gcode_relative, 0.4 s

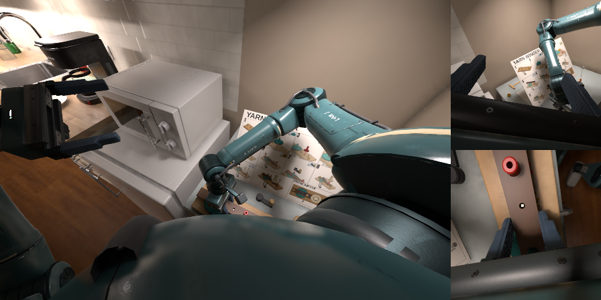R 279 -140 883, -19 -14 -97, -57 82 -1, 37. L 413 51 1260, -2 -100 -7, -92 4 -38, 110. Base. Head -28 49. Camera 99 -36 1420, 59 -31 -75, -46 -89 0

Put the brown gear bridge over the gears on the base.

T1 G91 G1 X-0.2 Y-0.1 Z-9.9 A0.0 B0.0 C0.0 S26.8
